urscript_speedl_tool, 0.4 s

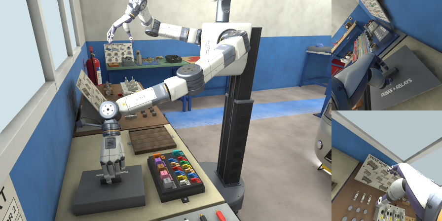R -242 92 1172, 0 100 0, -98 0 -19, 96, tips 15 -12 123, 21 106 124, 4 106 125, -13 107 122, -28 104 102. L -191 481 556, 1 100 -5, -17 5 98, 15, tips 15 -26 125, 15 -68 125, 6 -43 74, -10 -41 66, -21 -39 59. Base. Camera 1352, 0 39 92, 100 0 0

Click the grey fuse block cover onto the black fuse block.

speedl(in_tool([0.000, 0.000, 0.000, 0.00, 0.00, 0.00]), a=5) # right
rq_move(0) # right
set_thumb([0.000, 0.000, 0.000]) # right
set_index([0.000, 0.000, 0.000]) # right
set_middle([0.000, 0.000, 0.000]) # right
set_ring([0.000, 0.000, 0.000]) # right
set_little([0.000, 0.000, 0.000]) # right
speedl(in_tool([0.001, 0.001, 0.010, 0.00, 0.00, 0.00]), a=5) # left
rq_move(217) # left
set_thumb([0.000, 0.000, 0.000]) # left
set_index([0.000, 0.000, 0.000]) # left
set_middle([0.000, 0.000, 0.000]) # left
set_ring([0.000, 0.000, 0.000]) # left
set_little([0.000, 0.000, 0.000]) # left
set_base([0.000, 0.000, 0.000])
